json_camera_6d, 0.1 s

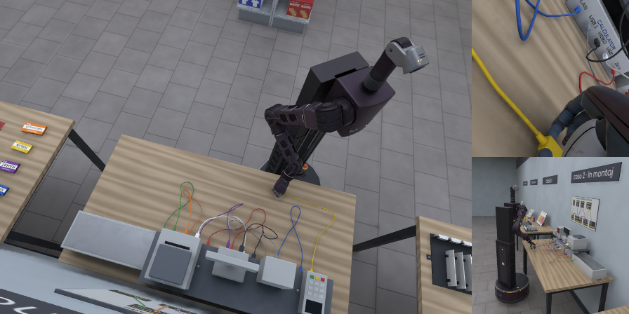R 219 182 1490, -29 34 90, -34 84 -42, 5, tips 15 26 91, 15 49 92, 6 37 58, -8 34 51, -18 33 47. Base. Camera 2210, 6 -43 -90
{"arm": {"position": [0.219, 0.182, 1.490], "rotation": [0.896, 0.426, 0.127, -0.340, 0.840, -0.423], "gripper": 0.005, "thumb": [0.015, 0.026, 0.091], "index": [0.015, 0.049, 0.092], "middle": [0.006, 0.037, 0.058], "ring": [-0.008, 0.034, 0.051], "little": [-0.018, 0.033, 0.047]}, "base": [0.000, 0.000, 0.000]}

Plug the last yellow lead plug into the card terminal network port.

{"arm": {"position": [0.209, 0.185, 1.487], "rotation": [0.901, 0.324, 0.287, -0.178, 0.882, -0.437], "gripper": 0.000, "thumb": [0.015, 0.032, 0.088], "index": [0.016, 0.043, 0.088], "middle": [0.006, 0.037, 0.055], "ring": [-0.008, 0.034, 0.050], "little": [-0.018, 0.034, 0.045]}, "base": [0.000, 0.000, 0.000]}
